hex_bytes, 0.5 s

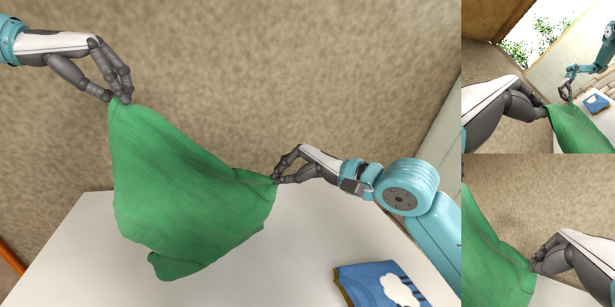R 104 289 373, -70 69 21, -13 -41 90, 0, tips 13 38 125, 21 47 125, 5 51 126. L -184 104 348, 51 85 13, -82 53 -20, 0, tips 15 -40 125, 22 -51 126, 8 -52 126. Base. Head -6 32. Camera 1491, 0 52 85, 100 0 0

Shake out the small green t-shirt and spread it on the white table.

8D48CF69789E51762CFFF8008008008008008008008008007BBA428C4751822834FFF800800800800800800800800800800800800800800
